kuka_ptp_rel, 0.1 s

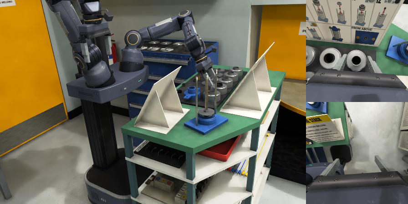R joints 11 -3 -5 90 -19 87 -16, 343 -401 1217, 0 0 -100, 0 -100 0, 110. L joints 26 63 57 95 -103 61 -111, 607 128 962, 50 1 -87, 1 -100 0, 62. Torso joints 588. Base. Camera 1067 -1106 1453, -52 75 -42, 84 54 -7

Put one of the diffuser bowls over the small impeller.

L: PTP_REL {A1 0.05, A2 0.02, A3 -0.04, A4 -0.05, A5 -0.01, A6 -0.07, A7 -0.06}
